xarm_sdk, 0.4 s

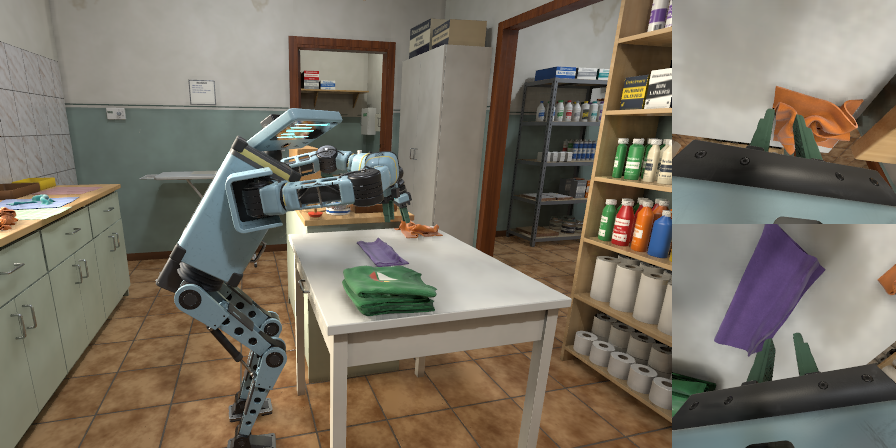R 556 -134 962, 14 -2 -99, 70 71 8, 27. L 712 59 903, 31 -4 -95, 11 99 0, 27. Base. Camera 28 -1446 1291, 23 94 -25, 97 -24 1
right.set_servo_cartesian([555.6, -133.8, 962.0, 175.4, 6.3, 134.9])
right.set_gripper_position(208)
left.set_servo_cartesian([712.0, 59.1, 902.7, -179.8, 18.4, 173.6])
left.set_gripper_position(211)
base.move(0.0, 0.0, 0.0)

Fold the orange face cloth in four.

right.set_servo_cartesian([555.7, -134.0, 961.9, 175.3, 6.3, 134.8])
left.set_servo_cartesian([715.0, 63.6, 884.8, -179.8, 14.3, 172.6])
base.move(0.0, -0.1, 0.0)
